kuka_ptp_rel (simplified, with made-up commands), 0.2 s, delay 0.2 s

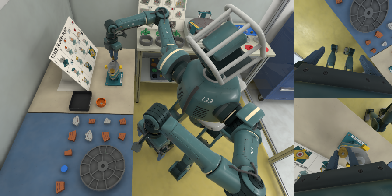R joints 58 125 -62 109 -73 86 -23, 201 -576 140, -2 -1 -100, -19 98 0, 29. L joints 111 23 -83 95 -69 103 -104, 413 56 248, 0 0 -100, 0 -100 0, 110. Torso joints 299. Base. Camera 627 235 889, -42 -45 -79, -79 61 8

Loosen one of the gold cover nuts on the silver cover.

R: PTP_REL {A1 1.42, A2 -0.53, A3 -0.42, A4 0.17, A5 -1.09, A6 1.03, A7 -25.06}
R: GRIP(0.8)
